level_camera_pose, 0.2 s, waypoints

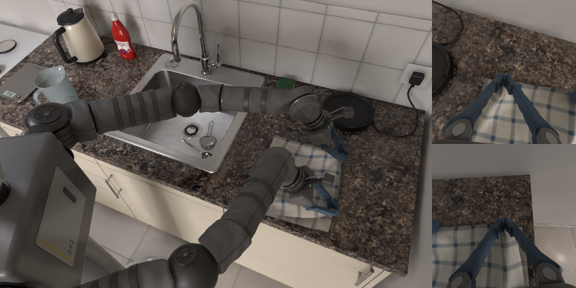R 259 855 387, 67 72 -16, -23 0 -97, 2. L 328 854 566, 58 79 -20, -32 0 -95, 2. Camera 1824, -7 80 59, 100 8 0
R565714347567572484477500403002 L582714391558579480468500405002

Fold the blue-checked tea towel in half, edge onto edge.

R566716347567572484477500403004 L582716389558579481468500405004
